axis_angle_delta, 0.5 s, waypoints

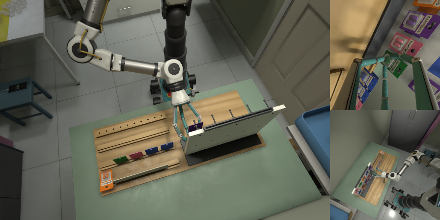R 593 -35 84, 82 15 -55, 54 7 84, 27, tips 0 -9 200, 23 12 201, -22 12 200. Base. Camera 851 -149 889, -44 3 -90, 13 99 -4

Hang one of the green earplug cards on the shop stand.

position: 0.0 0.0 -0.2; gripper: 3.1; thumb: 0.0 0.0 0.0; index: 0.3 0.1 0.0; middle: -0.3 0.1 0.0
base: 0.0 0.0 0.0
